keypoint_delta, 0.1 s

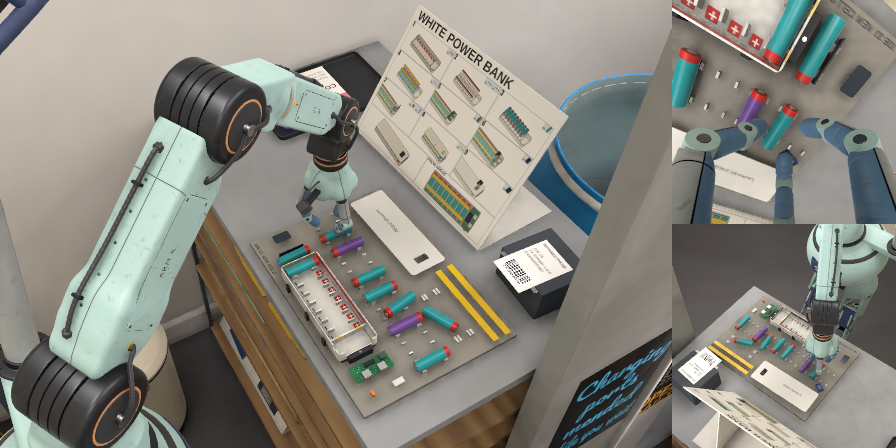R -11 1001 907, 0 100 -1, -51 0 86, 37, tips 0 -26 146, 23 13 147, -23 14 147. Base. Camera 1062, 0 74 67, 100 0 0

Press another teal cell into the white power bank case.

R504509508502500502503500503t500500500i500500500m499500500 B500500500
